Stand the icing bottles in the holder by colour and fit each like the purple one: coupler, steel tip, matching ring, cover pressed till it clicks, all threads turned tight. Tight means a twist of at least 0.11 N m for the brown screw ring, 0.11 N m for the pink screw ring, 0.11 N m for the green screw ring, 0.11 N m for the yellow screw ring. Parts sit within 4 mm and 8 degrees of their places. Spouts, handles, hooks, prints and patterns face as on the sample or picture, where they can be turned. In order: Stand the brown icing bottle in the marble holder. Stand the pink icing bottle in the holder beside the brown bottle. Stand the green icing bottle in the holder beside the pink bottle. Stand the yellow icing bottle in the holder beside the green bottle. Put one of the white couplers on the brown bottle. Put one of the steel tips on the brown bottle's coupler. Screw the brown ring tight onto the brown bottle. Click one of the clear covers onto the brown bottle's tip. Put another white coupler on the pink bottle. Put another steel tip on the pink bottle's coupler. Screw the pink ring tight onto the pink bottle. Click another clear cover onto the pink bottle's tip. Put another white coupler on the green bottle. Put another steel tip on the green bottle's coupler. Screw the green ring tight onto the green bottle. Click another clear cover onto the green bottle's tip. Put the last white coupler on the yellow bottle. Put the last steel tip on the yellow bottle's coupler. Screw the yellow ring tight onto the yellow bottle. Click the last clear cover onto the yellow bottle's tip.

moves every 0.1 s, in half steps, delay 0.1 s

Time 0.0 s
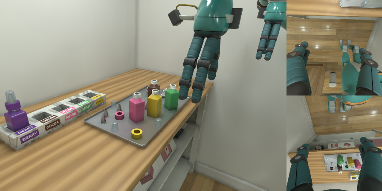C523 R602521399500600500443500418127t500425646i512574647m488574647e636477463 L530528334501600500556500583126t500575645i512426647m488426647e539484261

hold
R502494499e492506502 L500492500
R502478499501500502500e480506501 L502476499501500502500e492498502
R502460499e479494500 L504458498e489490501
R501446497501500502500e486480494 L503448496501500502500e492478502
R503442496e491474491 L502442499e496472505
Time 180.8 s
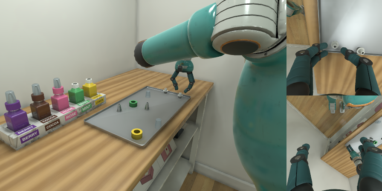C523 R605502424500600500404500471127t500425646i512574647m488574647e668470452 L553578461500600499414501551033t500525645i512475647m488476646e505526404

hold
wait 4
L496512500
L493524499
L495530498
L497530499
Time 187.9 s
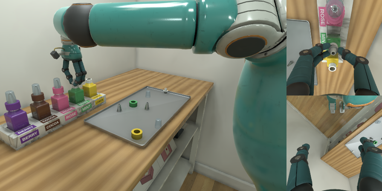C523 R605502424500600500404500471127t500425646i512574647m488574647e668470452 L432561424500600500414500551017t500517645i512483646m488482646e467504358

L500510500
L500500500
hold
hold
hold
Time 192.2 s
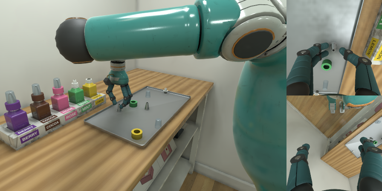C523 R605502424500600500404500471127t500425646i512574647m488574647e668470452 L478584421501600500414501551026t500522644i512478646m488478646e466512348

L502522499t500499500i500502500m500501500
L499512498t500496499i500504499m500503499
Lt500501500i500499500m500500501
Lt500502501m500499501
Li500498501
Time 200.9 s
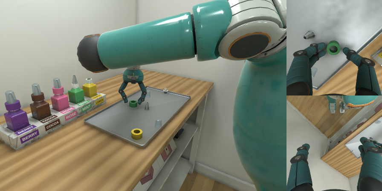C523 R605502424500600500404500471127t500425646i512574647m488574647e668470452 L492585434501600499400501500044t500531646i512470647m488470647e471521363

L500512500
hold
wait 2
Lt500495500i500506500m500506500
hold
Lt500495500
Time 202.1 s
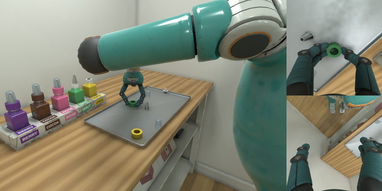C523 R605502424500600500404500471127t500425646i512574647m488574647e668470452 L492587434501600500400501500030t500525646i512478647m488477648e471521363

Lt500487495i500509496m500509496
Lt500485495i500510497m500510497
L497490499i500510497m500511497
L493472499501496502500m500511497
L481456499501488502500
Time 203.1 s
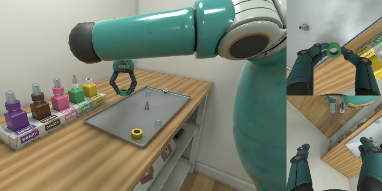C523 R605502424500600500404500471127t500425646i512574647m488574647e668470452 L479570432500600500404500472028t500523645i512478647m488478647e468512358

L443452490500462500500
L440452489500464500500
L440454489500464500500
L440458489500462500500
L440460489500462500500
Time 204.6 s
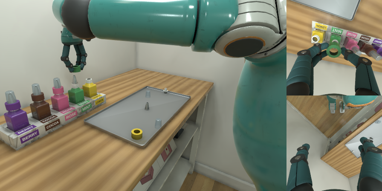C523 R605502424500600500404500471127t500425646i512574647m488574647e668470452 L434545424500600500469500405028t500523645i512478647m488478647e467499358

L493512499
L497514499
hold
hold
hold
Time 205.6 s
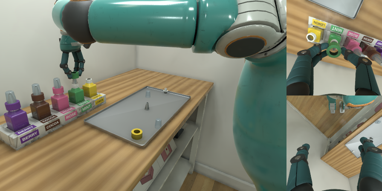C523 R605502424500600500404500471127t500425646i512574647m488574647e668470452 L433554424500600500471500404028t500523645i512478647m488478647e467502357

L500532500
L500526500
L500520500
L500510500
hold
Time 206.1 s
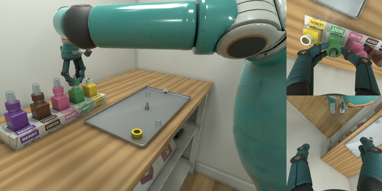C523 R605502424500600500404500471127t500425646i512574647m488574647e668470451 L433559424500600500471500404028t500523645i512479646m488478647e467505357

hold
hold
L500506500499546498500t500484495i500512497m500512496
L500506500497594499500t500479492i500516495m500516494
L500506500497612499500m500517494
L499506498500614500500t500478491
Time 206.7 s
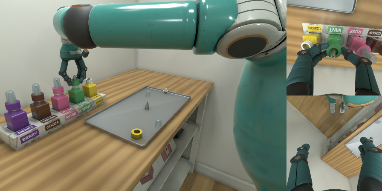C523 R605502424500600500404500471127t500425646i512574647m488574647e668470452 L433559424500600500433500425027t500523645i512479646m488479646e467504357

L501506497500614500500
L501506497498614501500
L499506498498614501500i500516495
L497506499497614499500
L497506499497614499500
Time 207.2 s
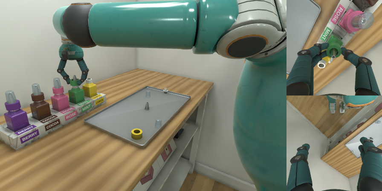C523 R605502424500600500404500471127t500425646i512574647m488574647e668470452 L433559423500600500402500520027t500523645i512479646m488479646e467504357

L499506498500612500500
L499504498500614500500
L498506496498614501500
L497506499498614501500
L497506499500614500500
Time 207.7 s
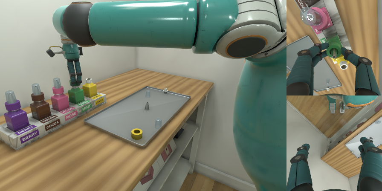C523 R605502424500600500404500471127t500425646i512574647m488574647e668470452 L433559423500600500468500595027t500523645i512479646m488479646e467503357

L500506500499612498500
L499506498498612501500
L498506501498614501500
L497506499498614501500
L499506498499614498500
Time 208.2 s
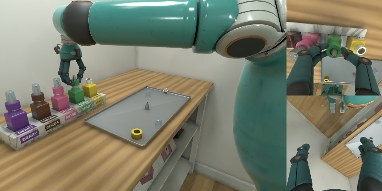C523 R605502424500600500404500471127t500425646i512574647m488574647e668470452 L433560424500600500566500575027t500523645i512479646m488479646e467503357

L499506498499614498500
L498506501500614500500
L498506501498614501500
L500506500498614501500
L500506500500614500500
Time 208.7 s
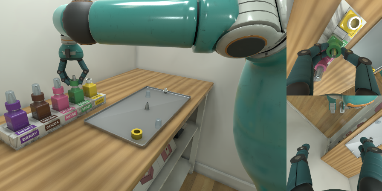C523 R605502424500600500404500471127t500425646i512574647m488574647e668470452 L433560424500600500598500481027t500523645i512479646m488479646e467502357

L500506500500614500500
L500506500500606500500
L500506500498568501500
hold
L499504503500506500500
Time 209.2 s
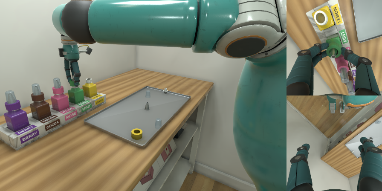C523 R605502424500600500404500471127t500425646i512574647m488574647e668470452 L433560423500600500554500416027t500523645i512479646m488479646e467502357

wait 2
Lt500484494i500513496m500512496
L501502502t500494498i500504499m500504499
Lt500501500i500499500m500499500
L499504503500492500500t500502500i500498500m500498500
L498504501500454500500t500503500i500497500m500497500
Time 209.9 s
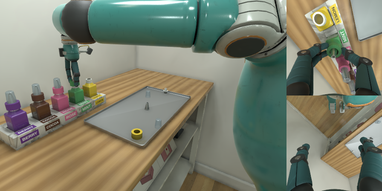C523 R605502424500600500404500471127t500425646i512574647m488574647e668470452 L433560424500600500555500416031t500525645i512478647m488477646e467502357

L498504501500412500500t500503500i500496500m500496500
L498502501500394500500
L500500500500390500500
L500500500500388500500
L500500500500388500500
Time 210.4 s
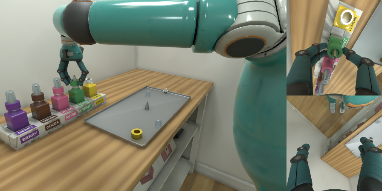C523 R605502424500600500404500471127t500425646i512574647m488574647e668470451 L433560424500600500600500494038t500529645i512474647m488473646e467502358

L500500500500390500500
L499500498501390502500
L499502498501390502500
L499500498500388500500
L500500500500388500500
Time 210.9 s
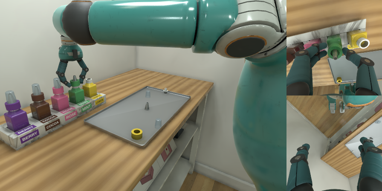C523 R605502424500600500404500471127t500425646i512574647m488574647e668470451 L432560423500600500556500583038t500529645i512474647m488473646e467503357

L500500500500388500500
L502502499500388500500i500499500m500499500
L501502497500388500500
L499500498501388502500
L500500500501390502500i500499500e499508498
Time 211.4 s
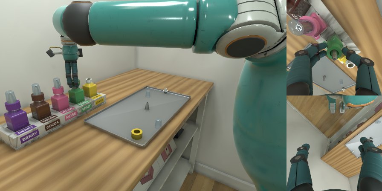C523 R605502424500600500404500471127t500425646i512574647m488574647e668470452 L432560423500600500457500590039t500529645i512473647m488473646e467503357

L502500499500388500500
L502502499500388500500
L500498500500388500500
L500500500500390500500
L501500502500388500500
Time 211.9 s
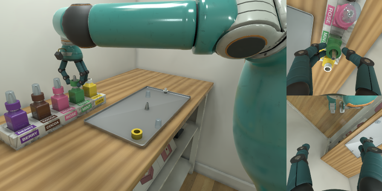C523 R605502424500600500404500471127t500425646i512574647m488574647e668470452 L433560423500600499400500508039t500529645i512473647m488473646e467504357

L501500502501390502500
L500500500501390502500
L500500500500388500500
L500500500502388499500
L501500502500388500500
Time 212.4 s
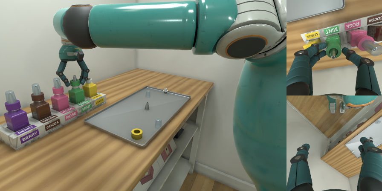C523 R605502424500600500404500471127t500425646i512574647m488574647e668470452 L433560424500600500442500418039t500529645i512473647m488473646e467505357

L500502500500390500500
L501502502500398500500
L500500500500434500500
hold
L500500500500496500500
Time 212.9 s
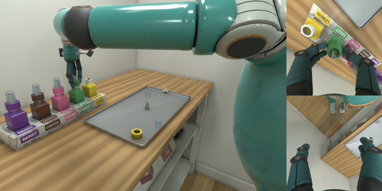C523 R605502424500600500404500471127t500425646i512574647m488574647e668470452 L433560424500600500509500400039t500529645i512473647m488473646e467505357

hold
hold
L501496497t500496500i500504500m500504500
L500494496i500505500m500505500
L500496496t500496500i500505500
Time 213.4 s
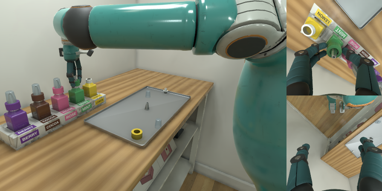C523 R605502424500600500404500471127t500425646i512574647m488574647e668470452 L433560423500600500509500400034t500526645i512475647m488475646e467505357

Lt500496500i500505500m500505500
Lt500498500i500501500m500505500
L500500500500508500500t500497499i500503499m500502499
L500500500500546500500t500489496i500509497m500508497
L500500500500588500500t500481493i500515495m500513495
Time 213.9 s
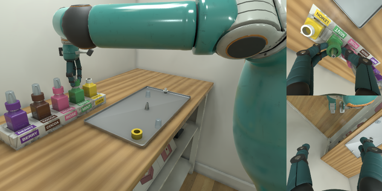C523 R605502424500600500404500471127t500425646i512574647m488574647e668470452 L433560423500600500495500400030t500524645i512477647m488478646e467505356

L498500501500608500500t500485495i500512496m500511497
L498498501500610500500
L500498500500610500500t500484495i500514496m500512497
L500500500500612500500t500484494m500513496
L500500500500612500500t500483493i500515495m500514495
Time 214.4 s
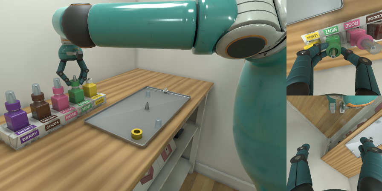C523 R605502424500600500404500471127t500425646i512574647m488574647e668470452 L433560423500600500412500452028t500523645i512478646m488478646e467504356

L501500502500612500500t500482493
L501500502500612500500t500480492i500517494m500516494
L501500502500610500500m500515495
L500500500498612501500
L500500500498612501500
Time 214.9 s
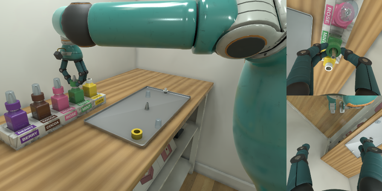C523 R605502424500600500404500471127t500425646i512574647m488574647e668470452 L433560423500600500415500552027t500522645i512478646m488479646e467503357

L500500500500612500500
L501498502499610498500
L502498499499612498500
L502500499500612500500
L502500499500612500500
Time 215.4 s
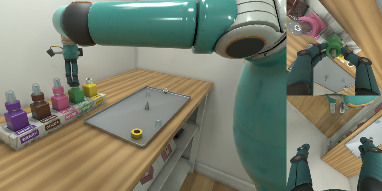C523 R605502424500600500404500471127t500425646i512574647m488574647e668470452 L433560424500600500501500600027t500522645i512478646m488479646e467503357

L502500499500612500500
L502500499500612500500
L500500500498612501500
L500498500498612501500
L502498499500612500500
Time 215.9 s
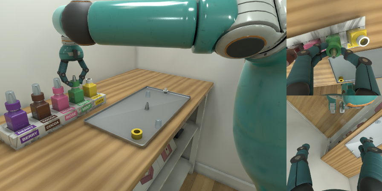C523 R605502424500600500404500471127t500425646i512574647m488574647e668470452 L433560423500600499587500549027t500522645i512478646m488479646e467503357

L501498497500612500500
L499500498500610500500
L499500498500610500500
L500500500500610500500
L500500500500612500500
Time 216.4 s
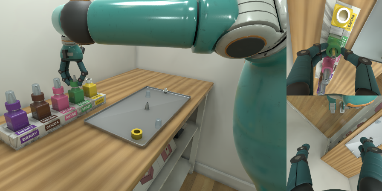C523 R605502424500600500404500471127t500425646i512574647m488574647e668470452 L433560423500600500587500450027t500522645i512478646m488479646e466502356

L500498500500604500500
L499498498498564501500
L500498500498524501500
hold
hold
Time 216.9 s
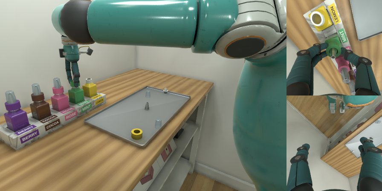C523 R605502424500600500404500471127t500425646i512574647m488574647e668470452 L433560423500600500552500414027t500522645i512478646m488479646e466502356

Lt500485495i500513496m500512496
L500498500t500495499i500504499m500504499
Lt500501500i500499500m500499500
L500498500502492499500t500502500i500498500m500498500
L500500500502454499500t500503500i500497500m500497500
L500500500500414500500i500497500m500497500
L500502500500394500500
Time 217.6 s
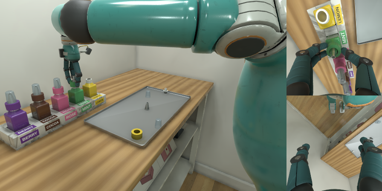C523 R605502424500600500404500471127t500425646i512574647m488574647e668470452 L433560423500600500577500436034t500526645i512475647m488475646e466502356

L500502500500388500500
L500500500500388500500i500499500m500499500
L501500502500388500500t500501500m500499500
L501500502500390500500t500502500i500499500m500499500
L498500501500390500500m500499500
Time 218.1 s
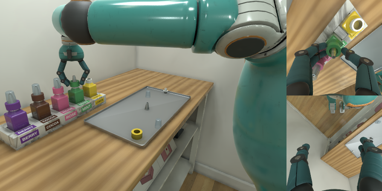C523 R605502424500600500404500471127t500425646i512574647m488574647e668470452 L433560423500600500594500534037t500527645i512473647m488473647e467502357

L498500501500388500500m500499500
L500500500500390500500
L500500500500388500500
L500500500501388502500
L500500500501390502500
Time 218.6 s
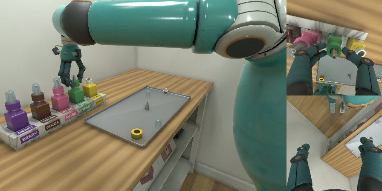C523 R605502424500600500404500471127t500425646i512574647m488574647e668470452 L433560423500600500518500598039t500529645i512472647m488473647e467503357

L499500498500390500500
L499500498502388499500e499508503
L500500500500388500500
L500500500500388500500
L500500500500390500500
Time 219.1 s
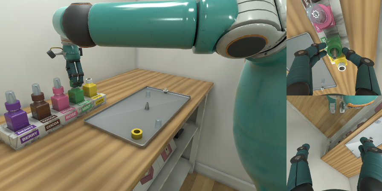C523 R605502424500600500404500471127t500425646i512574647m488574647e668470451 L433560423500600500424500566039t500529645i512472647m488473647e467504357

L499500498500388500500
L499500498500388500500
L499500498500388500500
L500500500500388500500
L500500500500388500500
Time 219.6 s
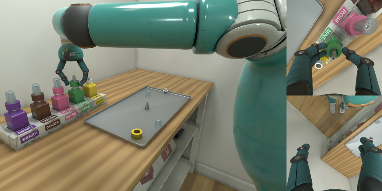C523 R605502424500600500404500471127t500425646i512574647m488574647e668470451 L433560423500600500405500468039t500529645i512472647m488473647e467504357

L502500499500388500500
L502500499500388500500
L500498500501388502500
L500500500500390500500
L500500500500396500500
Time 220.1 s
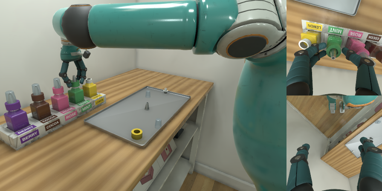C523 R605502424500600500404500471127t500425646i512574647m488574647e668470451 L433560423500600500480500402039t500529645i512472647m488473647e467505356

L503500501500436500500
L502500499500476500500
L500500500500496500500
hold
Lt500496500i500504500m500504500
L497498499t500495500i500505500m500505500
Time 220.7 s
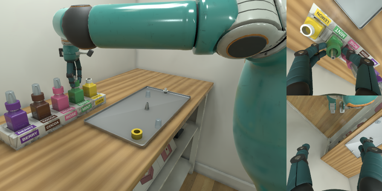C523 R605502424500600500404500471127t500425646i512574647m488574647e668470451 L433560423500600500509500400039t500529645i512472647m488473647e467505356

Li500505500m500505500
Lt500495500i500505500m500505500
Lt500501500i500502500m500501500
Lt500493498i500506498m500506498
L499500498500508500500t500484494i500512496m500512496
L497500499500546500500t500478491i500516494m500516494
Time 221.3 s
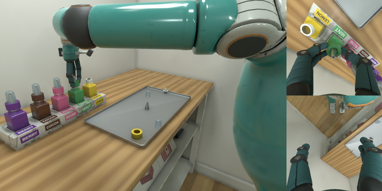C523 R605502424500600500404500471127t500425646i512574647m488574647e668470451 L433560423500600500508500400029t500524645i512478647m488477646e467505356

L498500501500588500500
L498500501500608500500i500516495m500516495
L500500500500610500500t500480492
L500498500500610500500
L498498501500612500500
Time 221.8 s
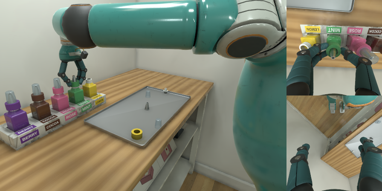C523 R605502424500600500404500471127t500425646i512574647m488574647e668470451 L433560423500600500431500428027t500522645i512478646m488478646e467504356

L498500501500612500500
L500500500500612500500
L500500500498612501500
L500500500498612501500
L501500502500612500500
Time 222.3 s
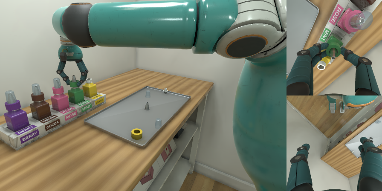C523 R605502424500600500404500471127t500425646i512574647m488574647e668470451 L432560423500600500403500523027t500522645i512478646m488478646e467504357

L501500502500612500500
L500500500500612500500
L500500500500612500500
L502500499500612500500
L502500499500612500500
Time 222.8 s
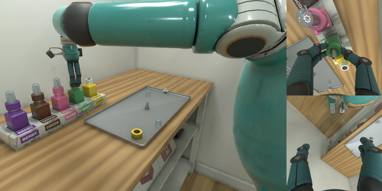C523 R605502424500600500404500471127t500425646i512574647m488574647e668470451 L432561423500600500471500596027t500522645i512478646m488478646e467503357

L502500499500612500500
L500500500500610500500
L500500500500612500500
L502500499500612500500
L502500499500612500500
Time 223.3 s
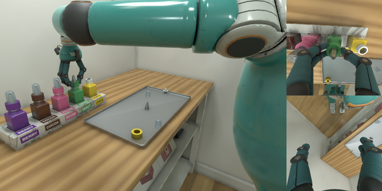C523 R605502424500600500404500471127t500425646i512574647m488574647e668470451 L433561423500600500568500573027t500522645i512478646m488478646e467503356

L499500498498612501500
L499500498498612501500
L500500500500612500500
L499500498500612500500
L499500498500612500500
